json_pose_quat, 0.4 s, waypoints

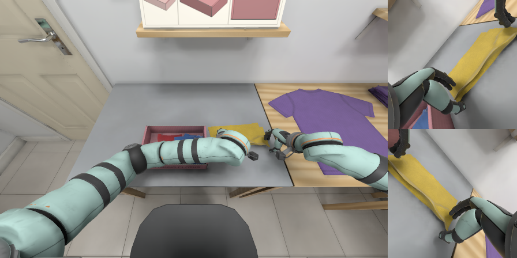R 414 -308 803, 0 0 -100, 100 4 0, 40, tips 13 13 105, 17 66 105, 4 66 105. L 413 -111 802, 0 0 -100, -100 3 0, 40, tips 13 -13 104, 18 -66 105, 3 -66 105. Base. Head 0 45. Camera 180 -2 1281, 54 0 -84, 0 -100 0
{"right": {"position": [0.414, -0.308, 0.803], "rotation": [0.002, -0.694, -0.720, -0.001], "gripper": 0.040, "thumb": [0.013, 0.013, 0.105], "index": [0.017, 0.066, 0.105], "middle": [0.004, 0.066, 0.105]}, "left": {"position": [0.413, -0.111, 0.802], "rotation": [0.001, -0.698, 0.716, 0.001], "gripper": 0.040, "thumb": [0.013, -0.013, 0.104], "index": [0.018, -0.066, 0.105], "middle": [0.003, -0.066, 0.105]}, "base": [0.000, 0.000, 0.000], "head": [0.001, 0.787]}

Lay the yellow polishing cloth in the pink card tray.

{"right": {"position": [0.455, -0.296, 0.834], "rotation": [0.003, -0.497, -0.868, 0.001]}, "left": {"position": [0.413, -0.130, 0.834], "rotation": [0.001, -0.515, 0.857, -0.002], "middle": [0.004, -0.066, 0.105]}}
